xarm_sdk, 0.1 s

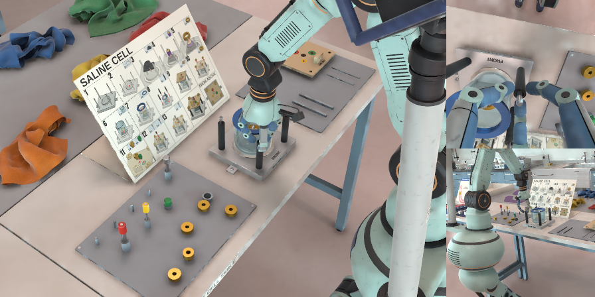R 364 -8 108, 1 -1 -100, 33 94 -1, 20, tips 0 -19 147, 15 8 146, -17 9 146. Base. Camera -181 870 1100, 43 -57 -70, -80 -60 -1
arm.set_servo_cartesian([363.8, -7.8, 107.7, -179.5, 0.8, 160.7])
arm.set_gripper_position(122)
arm.move_thumb(0.0, -18.7, 146.5)
arm.move_index(14.8, 8.5, 146.0)
arm.move_middle(-16.5, 8.9, 146.3)
base.move(0.0, 0.0, 0.0)

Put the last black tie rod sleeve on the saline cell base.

arm.set_servo_cartesian([363.6, -9.2, 134.7, -179.5, 0.8, 160.7])
arm.set_gripper_position(240)
arm.move_thumb(0.0, -27.7, 146.5)
arm.move_index(23.8, 13.5, 146.0)
arm.move_middle(-23.5, 13.9, 146.3)
base.move(-0.2, 0.1, 0.0)
